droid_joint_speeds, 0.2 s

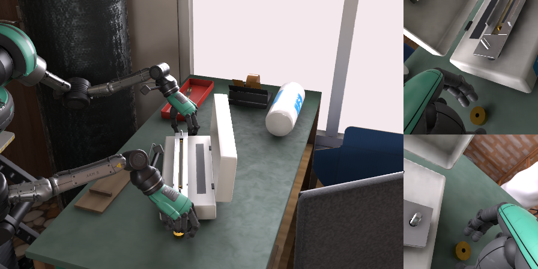R joints 79 36 -76 80 43 -68 59, 662 -180 26, -1 0 -100, 98 -19 -1, 39, tips 15 20 124, 24 74 126, 6 74 126, -10 40 66, -21 39 59. L joints 36 33 -6 90 48 -79 -19, 588 304 26, -1 -1 -100, -90 44 1, 40, tips 15 -19 124, 24 -74 126, 6 -74 125, -10 -40 66, -21 -39 60. Torso joints 220. Base. Camera 854 -1092 847, -12 85 -50, 99 14 -1

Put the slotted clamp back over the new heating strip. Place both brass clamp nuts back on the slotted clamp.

[-0.06, -0.01, -0.01, -0.04, -0.04, 0.06, 0.02, 0.59, 0.000, 0.000, 0.000, 0.000, 0.000, 0.000, 0.000, 0.000, 0.000, 0.000, 0.000, 0.000, 0.000, 0.000, 0.000, -0.05, -0.02, -0.01, -0.05, -0.01, 0.09, -0.04, 0.59, 0.000, 0.000, 0.000, 0.000, 0.000, 0.000, 0.000, 0.000, 0.000, 0.000, 0.000, 0.000, 0.000, 0.000, 0.000, 0.000, 0.000, 0.000, 0.00]
